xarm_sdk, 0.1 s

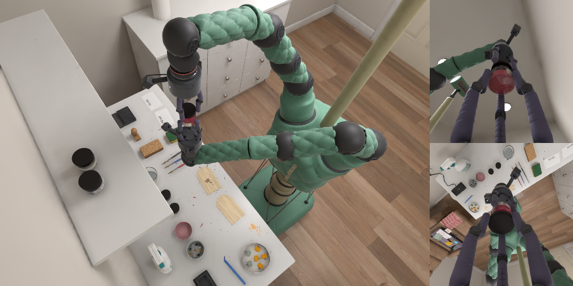R 564 -179 681, 0 0 -100, -2 -100 0, 47. L 563 -179 629, 0 0 100, 100 0 0, 45. Camera 793 235 1312, -32 -38 -87, -81 58 4
right.set_servo_cartesian([563.5, -179.0, 681.1, -179.8, 0.2, -1.1])
right.set_gripper_position(390)
left.set_servo_cartesian([563.0, -178.8, 628.7, 0.0, 0.0, -90.1])
left.set_gripper_position(375)

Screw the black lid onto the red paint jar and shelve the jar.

right.set_servo_cartesian([563.1, -178.8, 676.6, -179.8, 0.2, -1.1])
right.set_gripper_position(310)
left.set_servo_cartesian([563.1, -178.9, 628.8, 0.0, 0.0, -90.1])
left.set_gripper_position(296)
